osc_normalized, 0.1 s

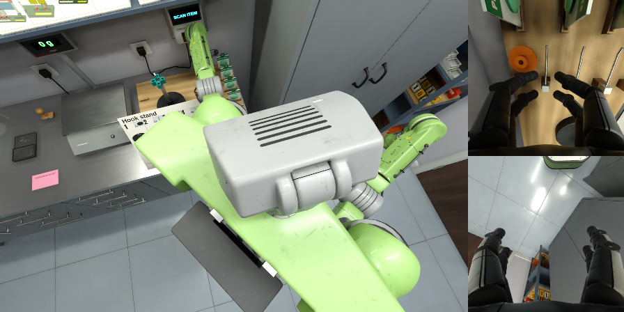R 579 -211 142, 0 0 -100, 0 100 0, 126, tips 18 -74 147, 18 74 147, -18 74 147, -18 -74 147. L 399 696 71, 0 3 -100, -52 -85 -2, 25, tips 18 21 147, 18 -20 146, -18 -21 146, -18 21 146. Base. Camera -47 20 1032, 21 23 -95, 69 -73 -2

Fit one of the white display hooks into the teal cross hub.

[0.001, 0.002, 0.000, 0.000, 0.000, 0.000, -1.00, 0.000, 0.000, 0.000, 0.000, 0.000, 0.000, 0.000, 0.000, 0.000, 0.000, 0.000, 0.000, -0.001, -0.001, -0.046, 0.000, 0.000, 0.000, 0.60, 0.000, 0.000, 0.000, 0.000, 0.000, 0.000, 0.000, 0.000, 0.000, 0.000, 0.000, 0.000, 0.000, 0.000, 0.000]
